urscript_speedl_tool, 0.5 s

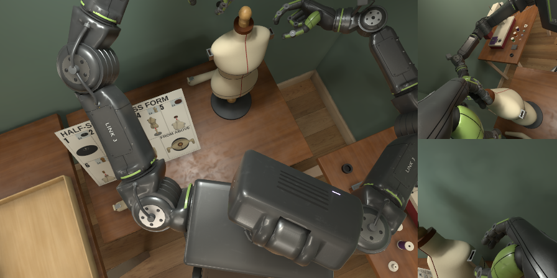R 195 688 505, -87 35 -35, -38 -1 93, 37, tips 15 21 125, 23 72 125, 7 73 125, -10 39 64, -21 39 58. L -13 527 448, -8 99 7, -97 -9 22, 43, tips 15 -18 124, 24 -76 125, 6 -76 125, -10 -40 66, -21 -39 59. Base. Camera 1109, -1 97 26, 100 1 0

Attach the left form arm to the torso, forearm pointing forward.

speedl(in_tool([0.001, 0.001, 0.000, 0.00, 0.00, 0.00]), a=5) # right
rq_move(156) # right
set_thumb([0.000, 0.000, 0.000]) # right
set_index([0.000, 0.000, 0.000]) # right
set_middle([0.000, 0.000, 0.000]) # right
set_ring([0.000, 0.002, 0.002]) # right
set_little([-0.001, 0.000, 0.002]) # right
speedl(in_tool([0.049, 0.137, 0.189, -0.19, -0.11, 0.52]), a=5) # left
rq_move(141) # left
set_thumb([0.000, 0.000, 0.000]) # left
set_index([0.000, 0.000, 0.000]) # left
set_middle([0.000, 0.000, 0.000]) # left
set_ring([0.000, 0.000, 0.000]) # left
set_little([0.000, 0.000, 0.000]) # left
set_base([0.000, 0.000, 0.000])
